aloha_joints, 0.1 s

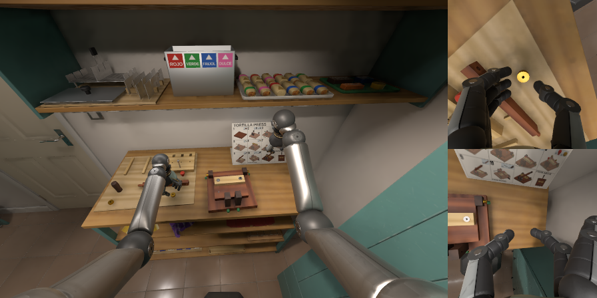R joints 40 6 -5 88 -17 -109 94, 698 -268 316, 33 -21 -92, 17 -94 28, 27, tips 0 -23 145, 23 101 130, 0 22 147, -23 101 131. L joints 29 3 6 66 -1 -95 -39, 627 296 68, -1 0 -100, -83 55 1, 38, tips 0 29 145, 23 -27 147, 0 -27 146, -23 -27 147. Torso joints 936. Base. Head 0 41. Camera 141 0 810, 75 0 -66, 0 -100 0
[0.511, 0.054, 0.098, 1.145, -0.021, -1.663, -0.675, 0.30, 0.000, 0.029, 0.145, 0.023, -0.027, 0.147, 0.000, -0.027, 0.146, -0.023, -0.027, 0.147, 0.689, 0.099, -0.085, 1.544, -0.296, -1.898, 1.642, 0.22, 0.000, -0.023, 0.145, 0.023, 0.101, 0.130, 0.000, 0.022, 0.147, -0.023, 0.101, 0.131, 0.936, 0.000, 0.000, 0.000, -0.001, 0.717]

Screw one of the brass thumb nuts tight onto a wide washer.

[0.510, 0.054, 0.099, 1.141, -0.022, -1.656, -0.676, 0.30, 0.000, 0.029, 0.145, 0.023, -0.027, 0.146, 0.000, -0.027, 0.146, -0.023, -0.027, 0.147, 0.690, 0.099, -0.085, 1.543, -0.296, -1.898, 1.642, 0.22, 0.000, -0.024, 0.145, 0.023, 0.103, 0.129, 0.000, 0.022, 0.147, -0.023, 0.103, 0.128, 0.936, 0.000, 0.000, 0.000, -0.001, 0.717]
